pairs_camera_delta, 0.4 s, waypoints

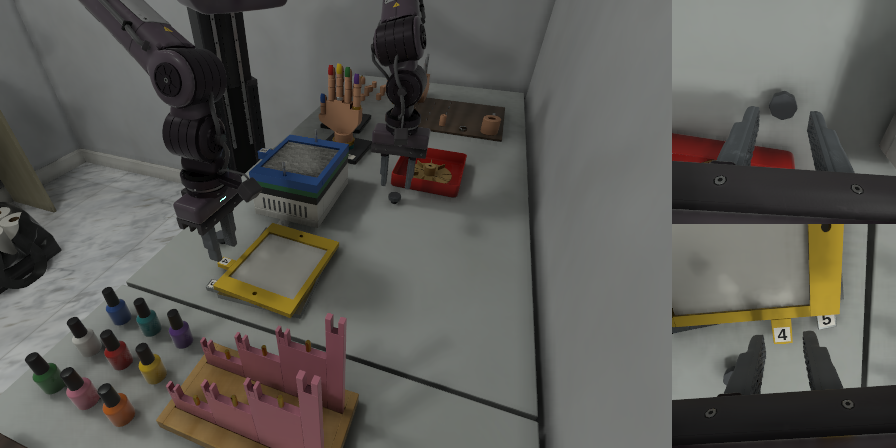R -197 39 661, 0 79 62, -41 56 -72, 32. L 132 -94 835, 0 79 61, -96 -16 21, 42. Base. Camera 495, 0 -79 -61

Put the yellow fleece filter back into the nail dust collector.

R: position x=+0 y=+28 z=+25 rotation rx=-0.2 ry=+0.1 rz=+0.0 | L: position x=+0 y=+0 z=+0 rotation rx=-0.1 ry=+0.0 rz=+0.0 | base forward=+0 left=+0 turn_left=+0.0
